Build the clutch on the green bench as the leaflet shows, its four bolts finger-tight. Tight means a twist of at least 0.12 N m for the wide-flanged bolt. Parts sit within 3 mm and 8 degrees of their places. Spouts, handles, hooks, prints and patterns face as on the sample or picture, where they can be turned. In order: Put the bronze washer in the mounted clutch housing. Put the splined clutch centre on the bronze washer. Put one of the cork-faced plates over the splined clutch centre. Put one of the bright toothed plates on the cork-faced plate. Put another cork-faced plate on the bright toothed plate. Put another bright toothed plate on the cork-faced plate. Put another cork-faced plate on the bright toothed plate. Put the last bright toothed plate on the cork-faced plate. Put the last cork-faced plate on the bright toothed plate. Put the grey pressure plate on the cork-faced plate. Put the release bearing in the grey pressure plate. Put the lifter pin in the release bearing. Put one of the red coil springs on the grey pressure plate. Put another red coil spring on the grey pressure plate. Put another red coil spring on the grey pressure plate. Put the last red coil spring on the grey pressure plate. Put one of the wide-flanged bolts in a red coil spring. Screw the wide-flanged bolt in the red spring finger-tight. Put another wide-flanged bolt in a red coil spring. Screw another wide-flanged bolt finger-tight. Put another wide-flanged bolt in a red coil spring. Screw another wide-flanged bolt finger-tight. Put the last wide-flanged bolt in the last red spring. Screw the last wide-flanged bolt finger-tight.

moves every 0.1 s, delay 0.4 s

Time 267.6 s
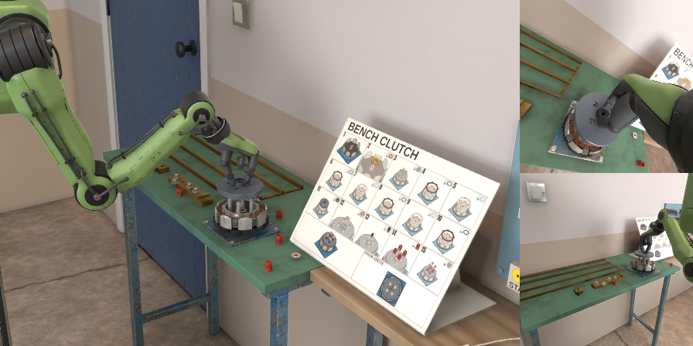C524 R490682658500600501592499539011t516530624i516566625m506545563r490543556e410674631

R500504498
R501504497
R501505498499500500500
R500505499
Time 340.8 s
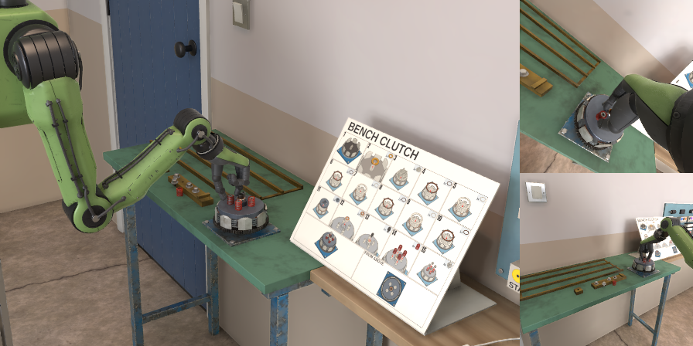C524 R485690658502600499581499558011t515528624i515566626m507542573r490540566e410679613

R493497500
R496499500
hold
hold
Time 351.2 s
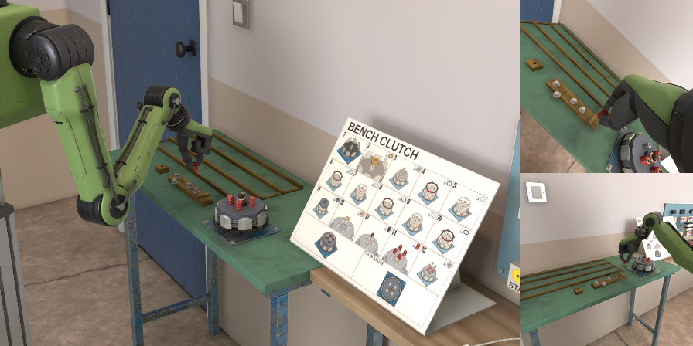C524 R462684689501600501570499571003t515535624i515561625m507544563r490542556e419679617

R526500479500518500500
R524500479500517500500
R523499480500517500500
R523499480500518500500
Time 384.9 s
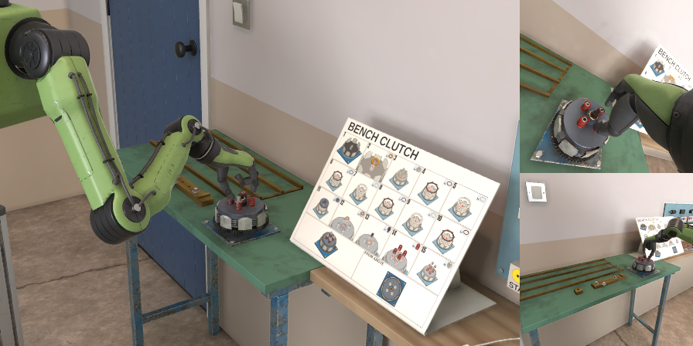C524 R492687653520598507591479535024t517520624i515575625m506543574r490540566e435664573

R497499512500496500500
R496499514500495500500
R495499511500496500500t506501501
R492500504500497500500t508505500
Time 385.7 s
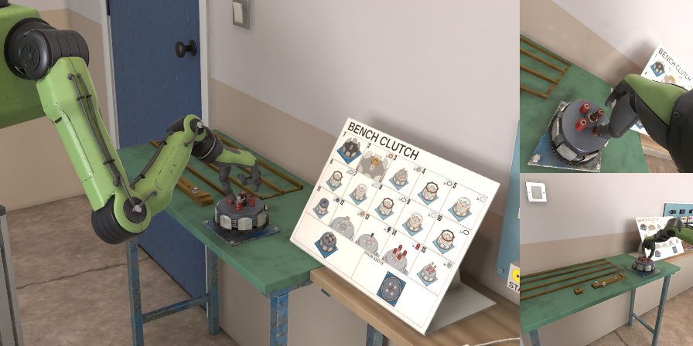C524 R493687654520598507591479535028t514516625i515575625m506543574r490540566e435665575

R510500502
R503499509500499500500
R496499512500496500500
R496499514500495500500
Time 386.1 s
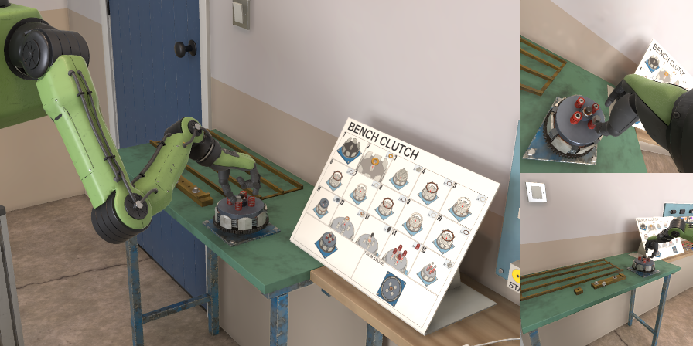C524 R493688649520598507593479531025t516519624i515575625m506543574r490540566e437661569

R495499511500496500500t507501500
R492500504t508504500
R494500494t507506500
R499500484500503500500t501503500
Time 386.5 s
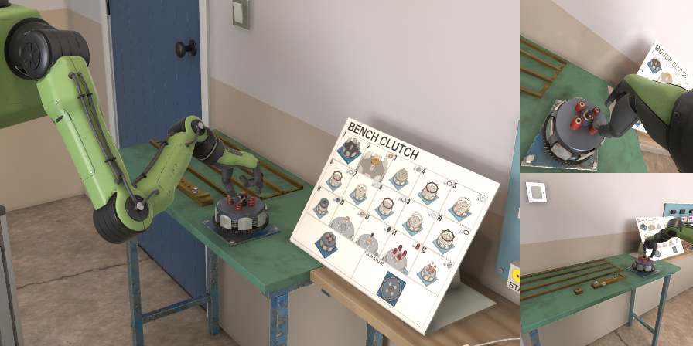C524 R494688652520598507592479533027t509517624i515575625m506543574r490540566e436664573

R506500485501505500500t499500500
R511500493500505500500t498499500
R509500502
R502499509500499500500
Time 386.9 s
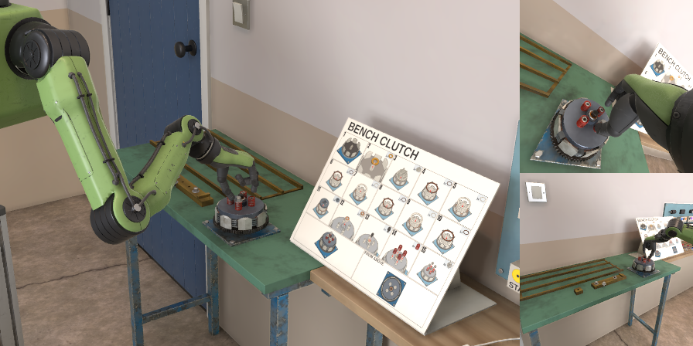C524 R492688652520598507591479535025t517519624i515575625m506543574r490540566e435664573

R497499509500497500500
R498499506
hold
Rt506503500
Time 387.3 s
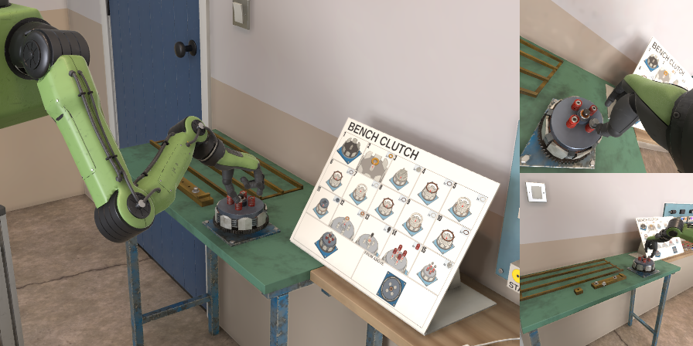C524 R495688650520598506593479530026t514518624i515575625m506543574r490540566e438662571

hold
Rt507504500
R500499505501499500500t508505500
R498500511501497500500
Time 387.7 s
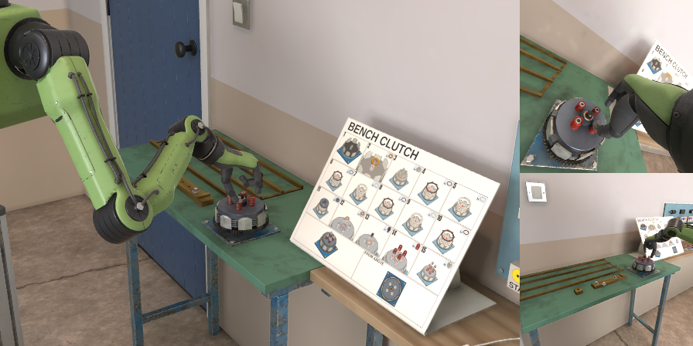C524 R494688652520598506592479532028t511516624i515575625m506543574r490540566e436664573

R496500510501497500500t509506500
R493500502500498500500t507508500
R494500491500500500500t500503500
R499499483500503500500t496499500
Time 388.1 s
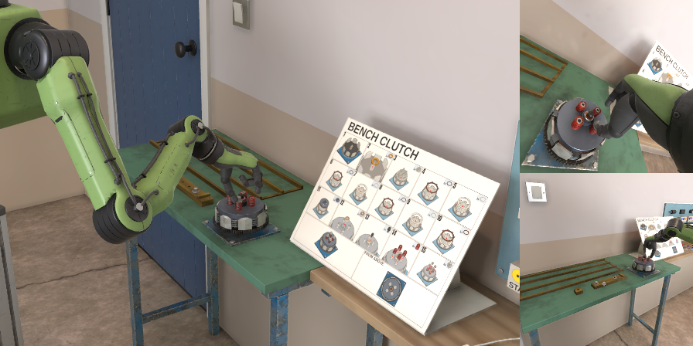C524 R494688653520598507592479533029t512515624i515575625m506543574r490540566e436664573

R507499485500505500500t495497500
R512500494500505500500
R509500504
R501500510500499500500
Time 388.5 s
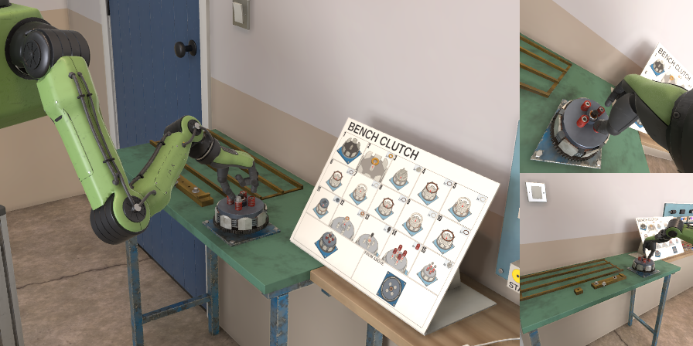C524 R492688652520598507591479535022t519522624i515575625m506543574r490540566e435664573

R496499512500496500500
R496499514500495500500t504501500
R495499511500496500500
R492500503t508505500
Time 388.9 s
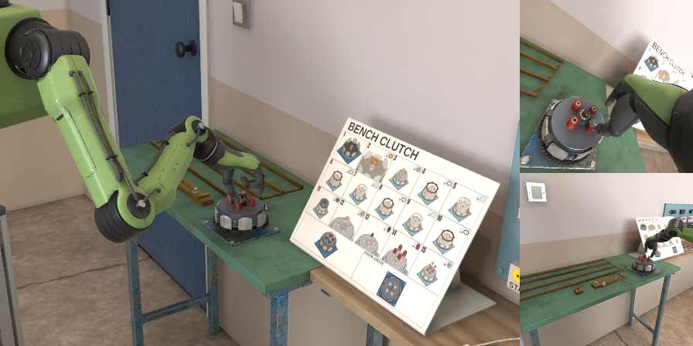C524 R495688650520598506593479530026t513518624i515575625m506543574r490540566e438662571

R494500492500500500500t505506500
R500500483500503500500t501502500
R507500485501505500500t498500500
R511500494500505500500
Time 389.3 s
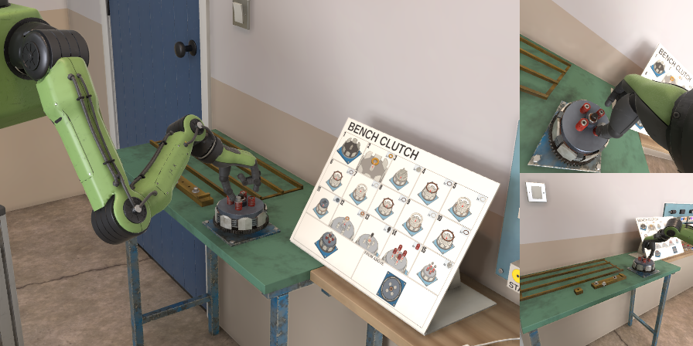C524 R493687654520598507591479535028t514516624i515575625m506543574r490540566e435665575

R509500503
R502499510500498500500
R496499513500496500500
R496499514501495500500
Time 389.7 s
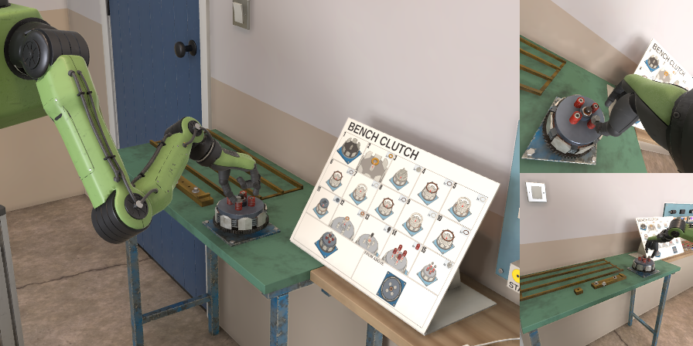C524 R494688649520598507593479531025t516520624i515575625m506543574r490540566e437661569

R495499510t507503500
R492500502500497500500t507506500
R493501494500499500500t505506500
R496500490500501500500t500501500
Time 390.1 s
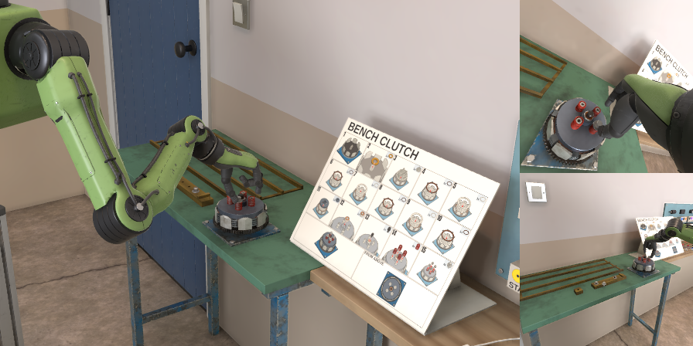C524 R494688653520598507592479533029t510515624i515575625m506543574r490540566e436664573

R499499492t498500500
R500500497t498499500
hold
R500500500
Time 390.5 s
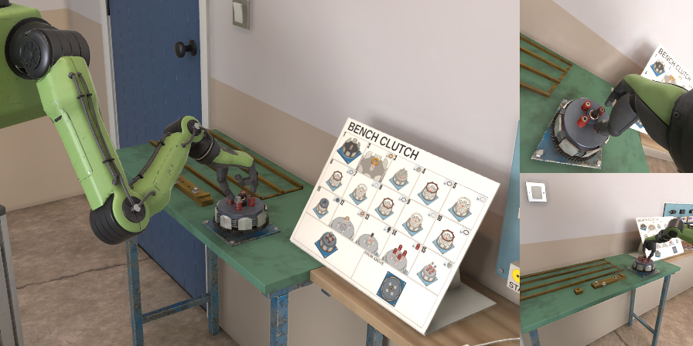C524 R492688653520598508591479536024t517520624i515575625m506543574r490540566e435664573

Rt499500500
R500500500500502501500t500509500i500492500
R500500500499505503500t500512500i500489500
R499501500498506504500t500508500i500492500
R499501500498506505500t501509498i501492498m500500499r500500499
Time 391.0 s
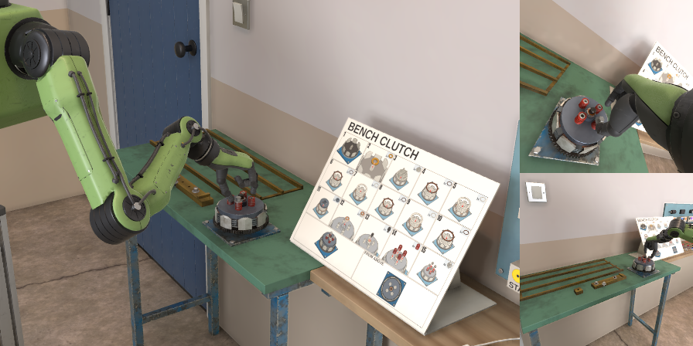C524 R492688651520598507591479535025t516519624i515575625m506543574r490540566e435663570

R499501500499507505500t502522492i503480492m500500497r500500497
R500501500499507505500t504535484i505469484
R500500501499507504500t505533484i505475486m500500497r500500497
R501501501499507505500t506526488i503484492m500500497r500500497
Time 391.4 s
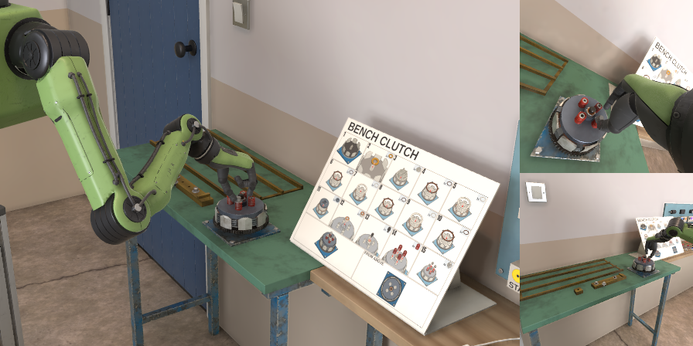C524 R491688651517598505594483530013t515527625i516566625m506543574r490540566e435664573

R502502501499507505500t506525488m500500497r500500497
R501502500499507505500t502490504i497515507m500500505r500500504
R500502500499507505500t504502501i499507504m500500504r500500504
R500503499499508505500t505511497i501497500m500501500r500501500
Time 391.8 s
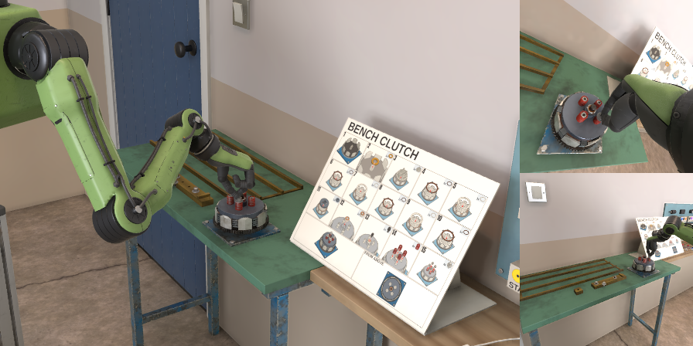C524 R490688650510599502597490521000t513540620i518547618m506543571r490540563e435667579

R501505499500506504500t503511497i500498500m500500497r500500497
R501507499t501504499i499501501m500500497r500500497
Rt502500500i499505502m500500497r500500497
Rt502499500i499507503m500500497
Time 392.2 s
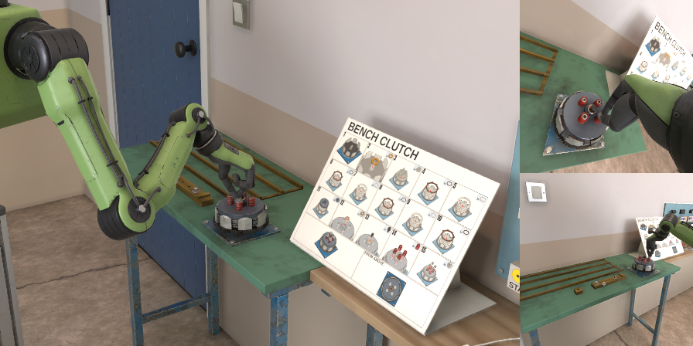C524 R490688651504600500599496511000t513537623i518550621m506543573r490540564e436669585

R501507498t501498500i498508503m500500497r500501498
Rt501497501i499509504m500500499
Rt500494502i497515505m500501505r500499506
R501506498t501493501i497521505m500501505r500499506
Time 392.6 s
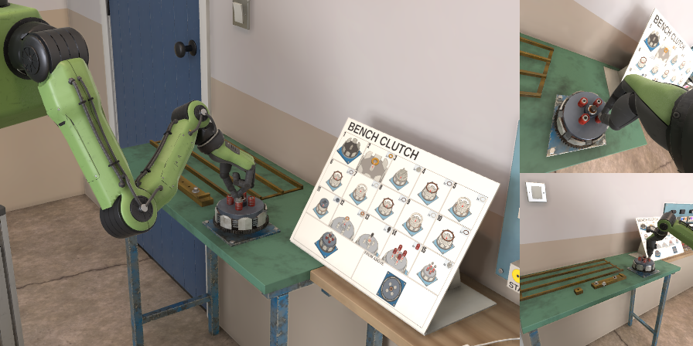C524 R490688651501600501600499506000t514539623i517550621m506544569r490541561e437669587

R501503498499501501500t500494501i496524506r500499506
R502501498t500497500i496526505m500500502
R502498498500501500500i499510501
R500495499500501500500i501495499m500500502
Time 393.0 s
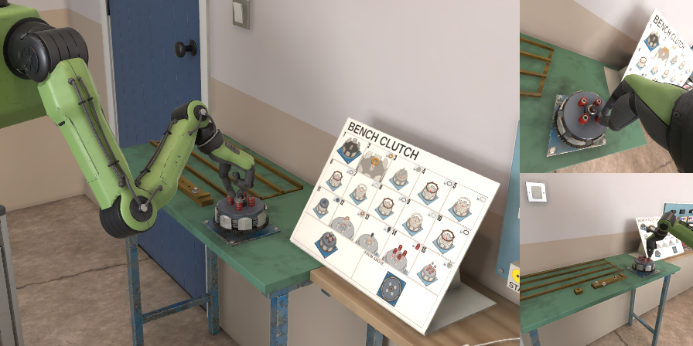C524 R489688651501600501600499506000t515533624i517550621m506544570r490540562e437669587

Ri501491499m500500501
Rm500499501
Rm500499501
Ri500498500
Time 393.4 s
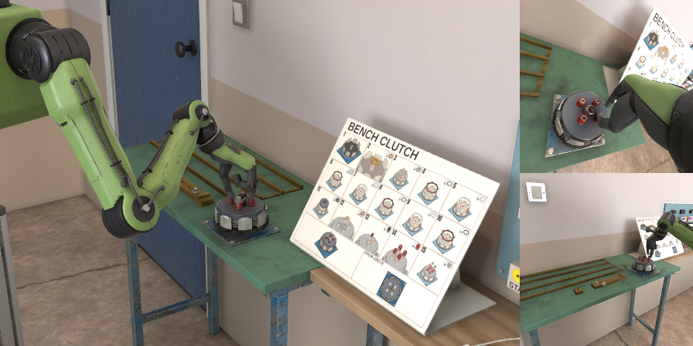C524 R490687650500600500600500504015t515529624i514573626m506544572r490540566e437669587

R500501500i500499500
R500504500500499500500
R500506500
R500507500500499500500
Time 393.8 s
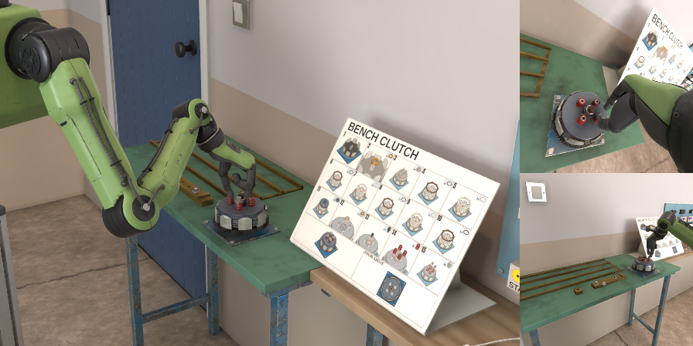C524 R490687651500600500600500504011t515529624i515566626m506543574r490540566e437669587

R500505500500499500500
hold
hold
Ri500498500
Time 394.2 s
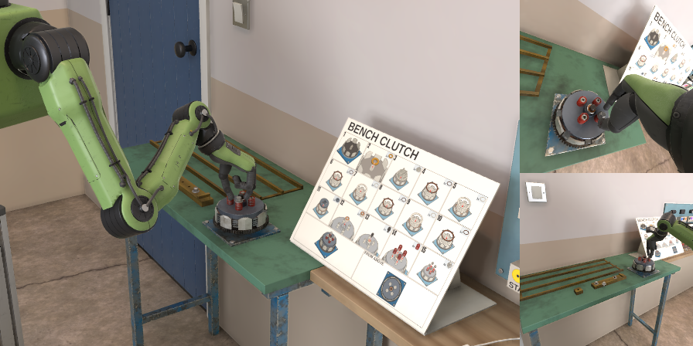C524 R490689650500600500600500505010t515529624i515565626m506543574r490540566e437669587

Rt500504500i500494500
hold
Rt500504500i501494500
Rt500504500i500499500
Rt500502500
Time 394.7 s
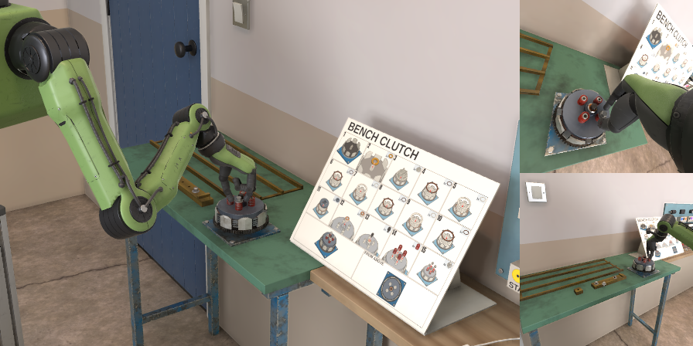C524 R490690650500600500600500505010t515529624i515564626m506543574r490540566e436669586

Rt500506498i501491497m500500499r500500499
Ri502489497m500500497r500501498
Rt501507498r500500497
Rt501508498i502490497m500500497r500500497
Rt501509497m500500497r500500497
Rt501510497i502489496m500500497
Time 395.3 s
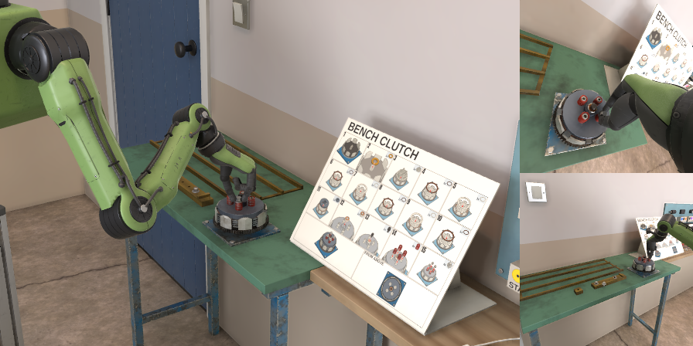C524 R490689650500600500600500505002t515534624i516559626m506543574r490540566e436669586

Rt501511497i502487496m500500497r500501498
Rt501512496i502486495m500500497r500501498
Rt501514496i502485495r500501498
Rt501515495i502484494m500501498r500501498
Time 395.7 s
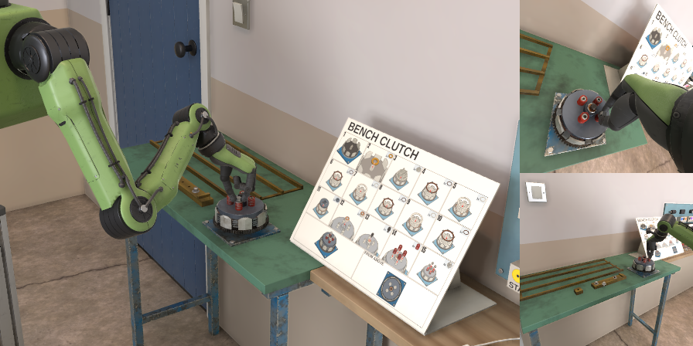C524 R490689650500600500600500505002t515534624i516558626m506544569r490540562e436669586

Rt502516495i503483494m500501498r500501498
Rt502517494i503482493m500501498r500501498
hold
hold
hold
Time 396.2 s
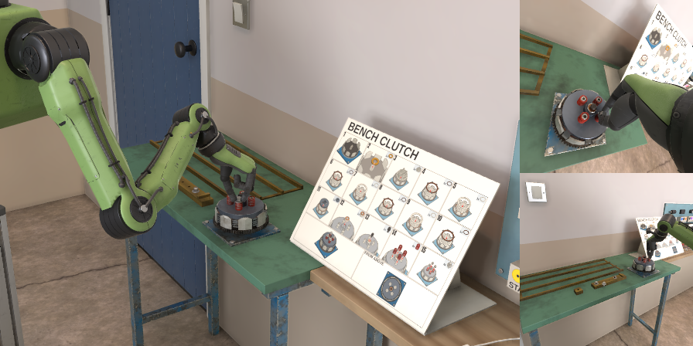C524 R490689650500600500600500505001t515534624i516557626m507544566r490542559e436669586

Ri503483493m500500499r500500499
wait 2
Rt502515495i503485495m500500501r500500501
Rt500500499i500500499m500500502r500500502
Rt499495500i500505500m500500503r500499503
Rt497496500i503504500m500500503
Rt492499500i507501500r500499502
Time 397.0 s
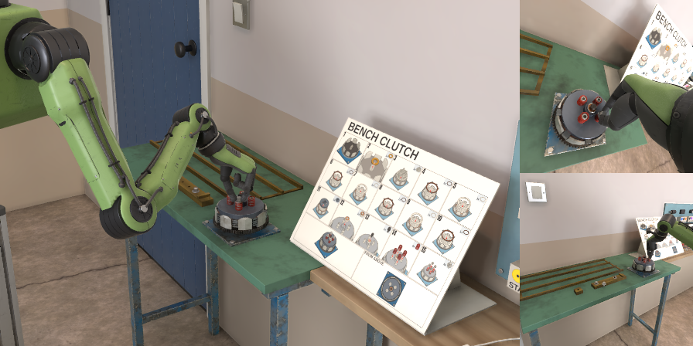C524 R490689650500600500600500505002t515534624i516557626m507545563r490543556e436669586

Rt490504500i510496500m500500502r500500502
Rt491505500i508495500
Rt498508500i502493499m500500502
Rt507512499i496488497r500500501
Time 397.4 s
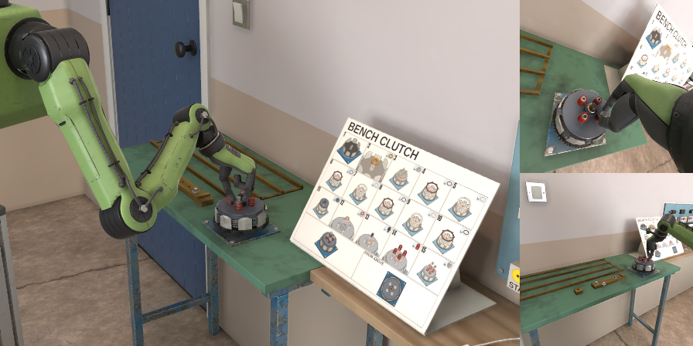C524 R490689650500600500600500505007t514531624i517561626m507545567r490542559e436669586

Rt513515497i494483494
Rt515510498i495488496
Ri495488495r500500501
Rt513510497m500500501
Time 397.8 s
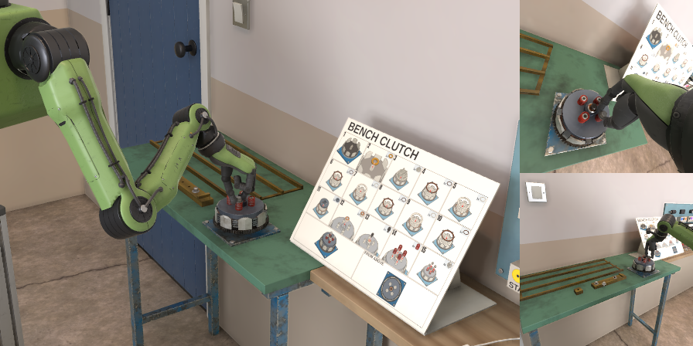C524 R490690650500600500600500505000t504536624i527556626m507545569r490542561e436669586

Rt513512496i496487494
Rt512514495
Rt513515494i497486493
Rt512517493
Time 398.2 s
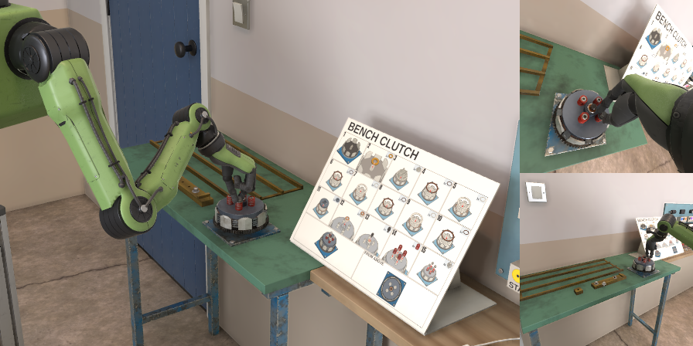C524 R490689650500600500600500505000t508538625i524553626m507545569r490542562e436669586

Ri498484493
Rt511518493
Rt506499500i497503500
Rt504497499i499505500
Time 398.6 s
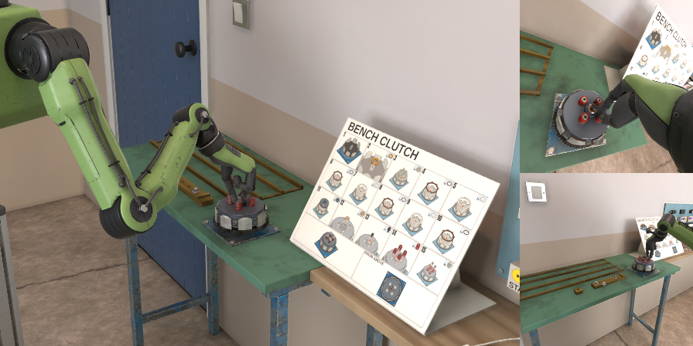C524 R490689651500600500600500506000t509537624i521554626m507545570r490542562e436669586

Rt503496499i499506500
Rt500497500i501504500
Rt494499500i505502500
Rt489502500i509498500
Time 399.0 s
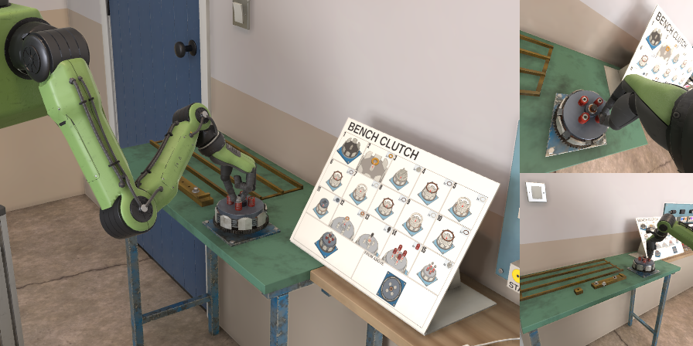C524 R490689651500600500600500506001t513534624i516556626m507545570r490542562e436669586

Rt489505500i510495500
Rt494506500i506494500
Rt503510499i499490498
Rt511514498i494485496
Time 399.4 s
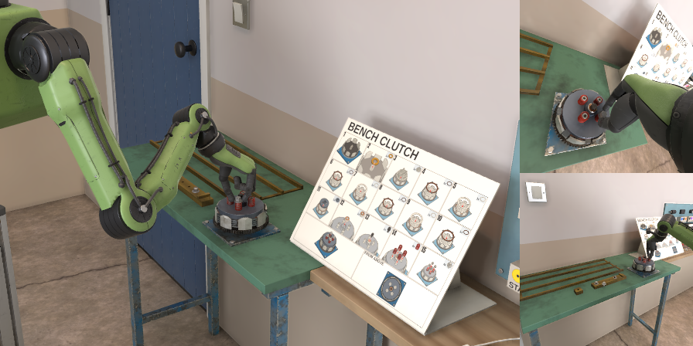C524 R490690650500600500600500505008t514530624i518561625m507545570r490542562e436669586

Rt513515497i493483494
Rt514509498i495489496
Rt515510497i498490495
Rt514513496
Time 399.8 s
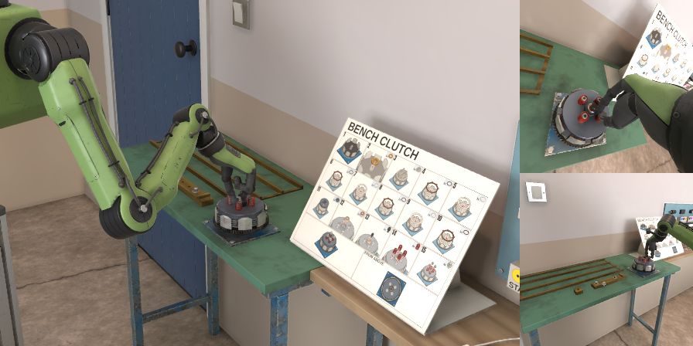C524 R490690650500600500600500505000t505537624i526554625m507545570r490542562e436669586

Rt513514495i498488494
Rt512515494i497486493
Rt512516494i497485493
Rt512517493
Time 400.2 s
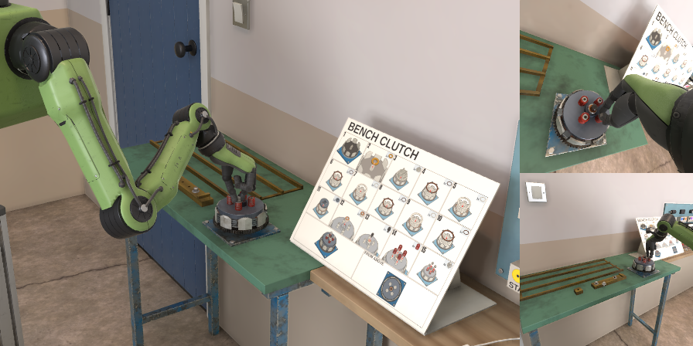C524 R490689651500600500600500506000t508537625i521553626m507545570r490542562e436669586

Rt511518493
Ri503484494
Rt505498500i500503501
Rt505495500i499506500
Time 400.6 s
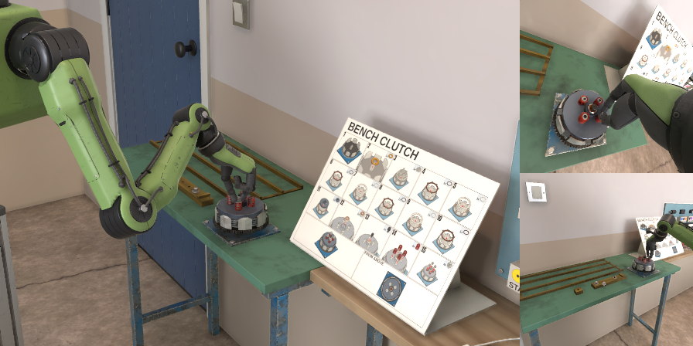C524 R490689651500600500600500506000t510536624i518555625m507545570r490542562e436669586

Rt503495500i499506500
Rt497498500i503503500
Rt491501500i508500500
Rt489505500i510496500
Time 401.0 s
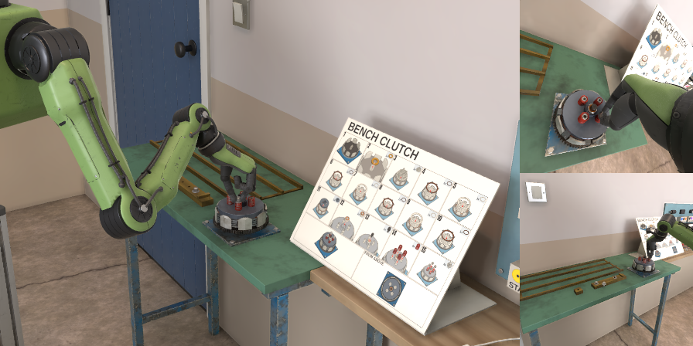C524 R490689651500600500600500506001t513535624i517556626m507545570r490542562e436669586

Rt492506500i508494500
Rt499508500i501492499
Rt508513498i496487496
Rt512516496i493483494
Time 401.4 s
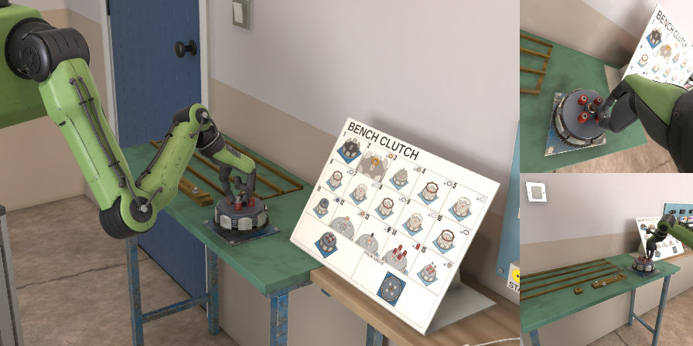C524 R490690650500600500600500505008t512531624i520561626m507545570r490542562e436669586

Rt515510498i495488496
hold
Rt515511497i497488495
Rt514513496i497487494
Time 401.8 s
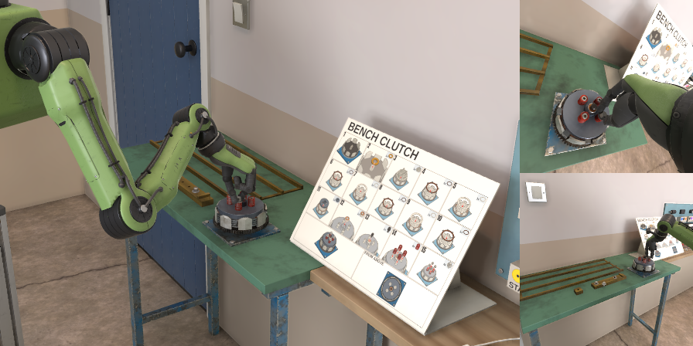C524 R490690650500600500600500505000t506538624i526553625m507545570r490542562e436669586

Rt513515494i496485493
Rt513516494
Rt513517493
hold
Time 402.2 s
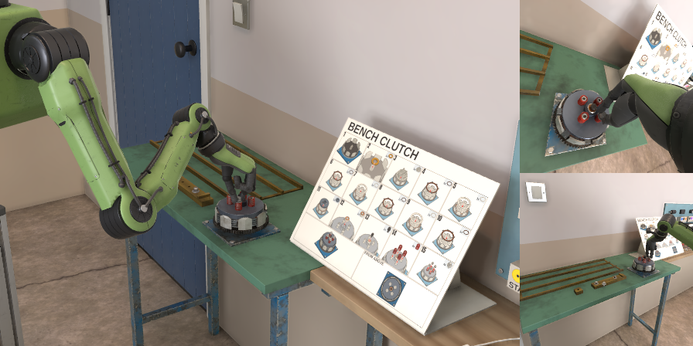C524 R490689650500600500600500506000t508537625i523554626m507545570r490542562e436669586

hold
Rt508515495
Rt508506498i501494497
Rt508495501i499505500
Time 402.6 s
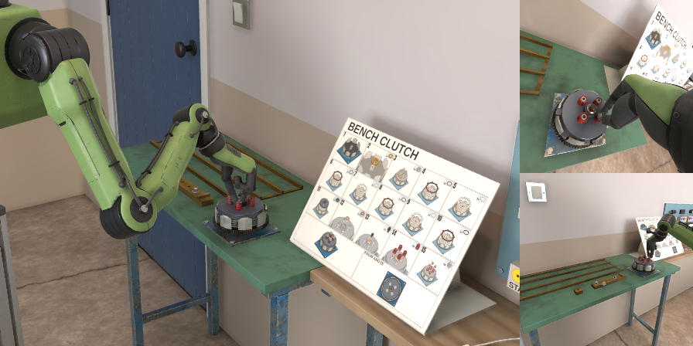C524 R490689650500600500600500506000t509537624i517554625m507545570r490542562e436669586

Rt508493501i499507501
Ri499506501
R500500501
Rt499499500
hold
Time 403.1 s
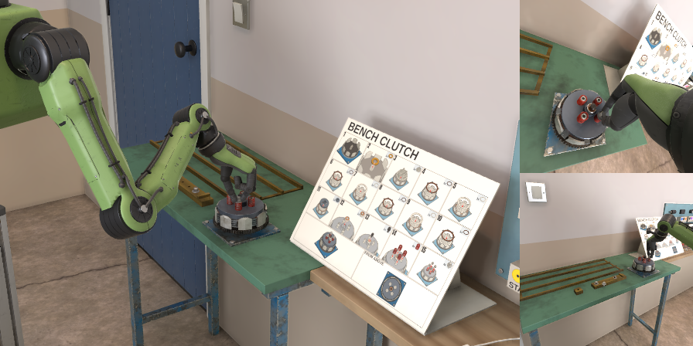C524 R490689650500600500600500506003t511534624i516557625m507545570r490542562e436669586

Rt500501500
Rt500501500i500501499m500500502r500499503
Rr500498504
Rt499503500i500495500m500498503r500499503
Rt500505500i500496500
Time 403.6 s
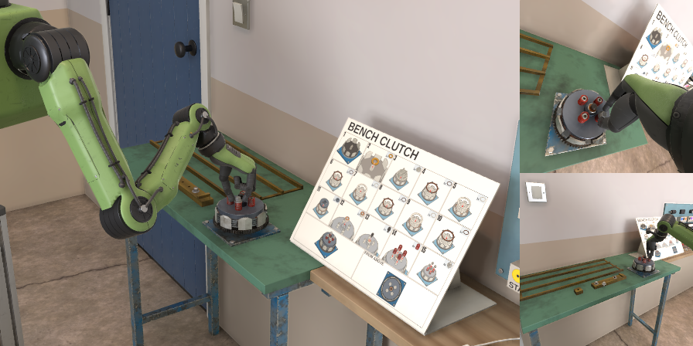C524 R490689650500600500600500505008t515530624i516562626m507545570r490542562e436669586

Rt500505500i500495500
Rt500503499i500497499
Rt500507497i501492497m500500498r500500498
Rt501508497i502491497m500500497r500500497
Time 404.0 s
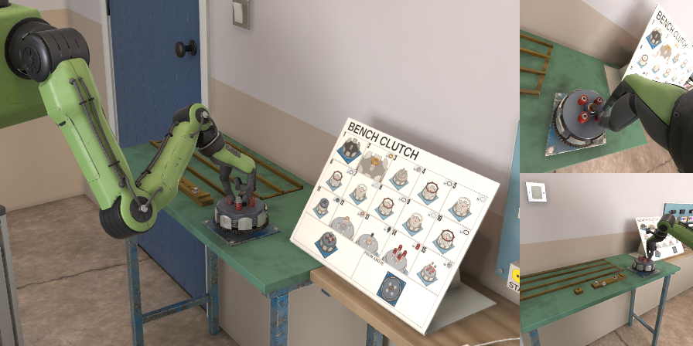C524 R490689650500600500600500505005t515532624i516560626m507544573r490540566e436669586

Rt501510497i502490497m500500497r500500497
Rt501511497i502490497m500500497r500500497
Rt501513496i501489496m500500497r500500497
Rt501513496i501488496m500500497r500500497
Rt501514495i502487495m500500497r500500497
Rt502516495i503486495m500500497r500501498
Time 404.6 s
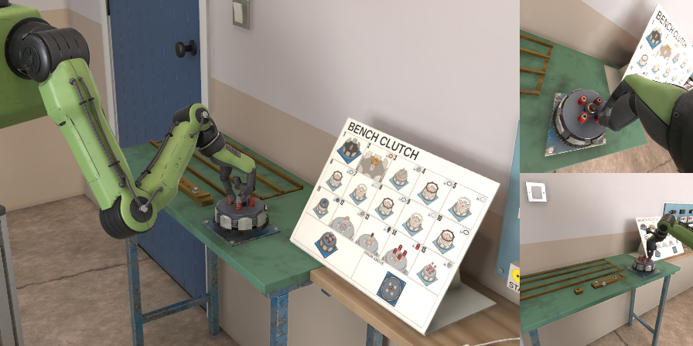C524 R490689650500600500600500505001t515534624i516556625m507543571r490540563e436669586

Rt502517494i503485494m500500497r500501498
hold
Rm500501498r500501498
hold
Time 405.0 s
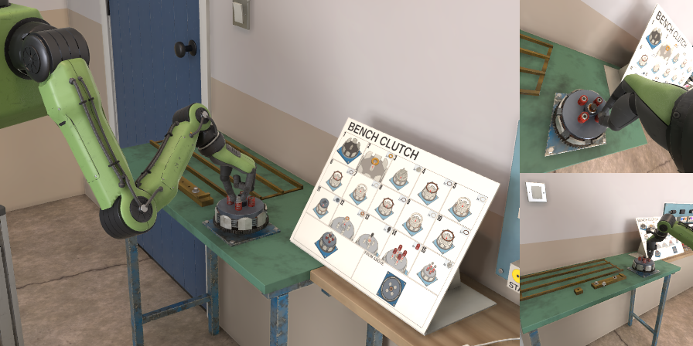C524 R490689650500600500600500505000t515534624i516556625m507544568r490540560e436669586

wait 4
Rt501511497i501490496m500500501r500500501
Rt500497500i501503500m500500502r500499502
Rt499495500i502505500m500500503r500499503
Rt495497500i504503500m500500503
Rt491501500i507499500r500500502
Rt490505500i508496500m500500502
